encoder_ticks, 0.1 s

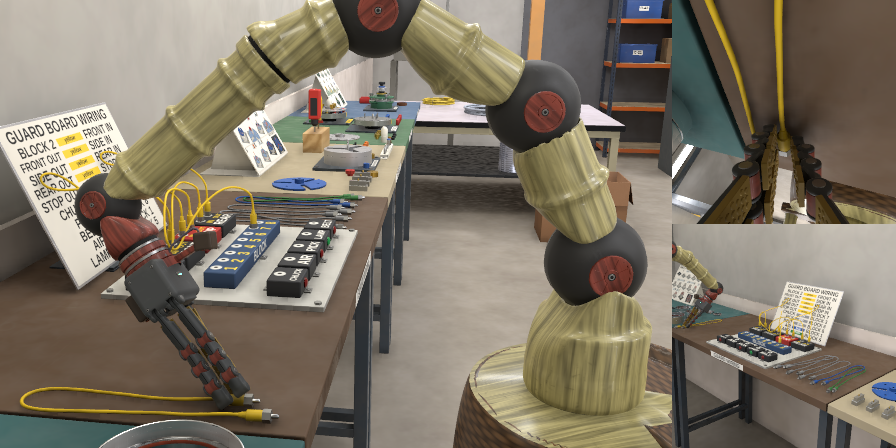R joints 13 25 24 82 18 86 -5, 514 -20 885, -50 43 -75, -34 -90 -29, 12. Torso joints 91. Base. Camera 573 812 1322, -22 -94 -27, -97 22 1
2193,2338,2321,2976,2254,3031,1989,12,91,0,0,2048

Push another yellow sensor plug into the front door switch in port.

2198,2311,2312,2984,2244,3040,1995,0,91,0,0,2048
